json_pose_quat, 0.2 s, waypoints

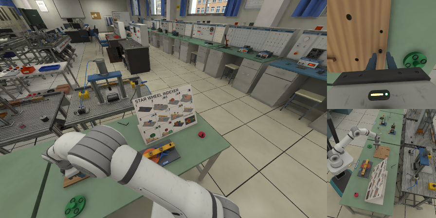R 177 638 52, 0 0 -100, -75 -66 0, 28. Base. Camera 7 161 715, 75 10 -65, 13 -99 0
{"arm": {"position": [0.177, 0.638, 0.052], "rotation": [0.001, -0.912, 0.411, -0.001], "gripper": 0.028}, "base": [0.000, 0.000, 0.000]}

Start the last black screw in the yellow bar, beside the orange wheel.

{"arm": {"position": [0.182, 0.638, 0.033], "rotation": [0.002, -0.909, 0.416, 0.000]}}
